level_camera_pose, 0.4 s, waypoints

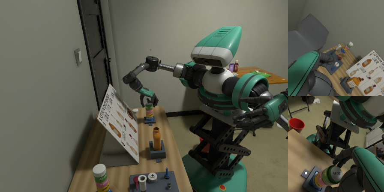R -3 504 981, 0 100 1, 99 0 11, 52, tips 15 13 124, 23 80 125, 6 80 126, -10 40 66, -22 39 59. L 323 318 546, -74 35 58, 54 -22 81, 96, tips 15 12 123, 21 -106 124, 4 -106 125, -13 -107 122, -28 -104 102. Base. Camera 623, -3 41 91, 100 6 0
R499626495500600501599500511052t500500500i500500500m500500500r500500500l500500500 L581579387426535558554478581096t500500500i500500500m500500500r500500500l500500500 B500500500

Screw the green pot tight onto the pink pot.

R499626496500600501566499575038t500507500i500493500m500493500r500500501l501500500 L581579387426535558554479581096
